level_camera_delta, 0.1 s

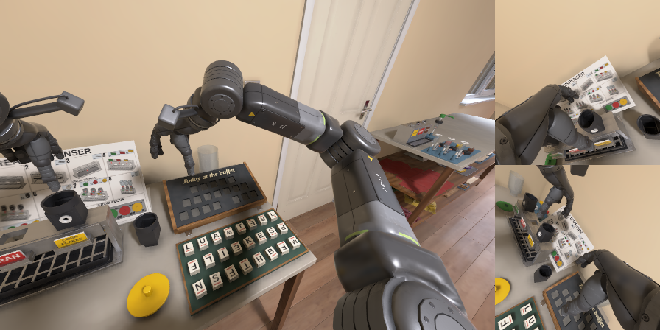R -167 232 376, -15 98 9, -88 -18 44, 89, tips 15 -6 125, 24 98 126, 6 99 126, -10 40 66, -22 39 59. L -403 233 325, -10 98 14, 60 17 -78, 90, tips 15 6 125, 24 -99 125, 6 -99 126, -10 -40 66, -22 -39 59. Base. Head -42 29. Camera 577, 3 53 85, 100 -5 0

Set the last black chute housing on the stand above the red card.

R493502503500500499500t500500500i500501500m500501500r500500500l500500500 L493504503500500499501t500500500m500500500r500500500l500500500 B502501501 E501500
